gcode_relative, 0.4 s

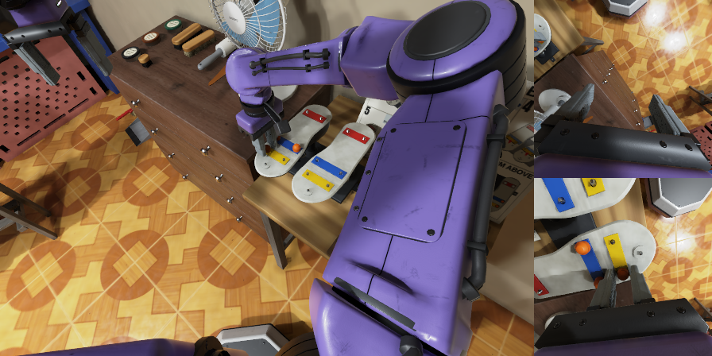R 552 -214 171, 0 0 -100, -62 78 0, 28. L 588 100 417, 0 0 -100, 0 100 0, 94. Base. Camera 111 -238 681, 56 5 -83, -10 -99 -13

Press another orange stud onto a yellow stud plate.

T1 G91 G1 X-19.9 Y-15.3 Z43.9 A0.0 B0.0 C0.0 S30.8
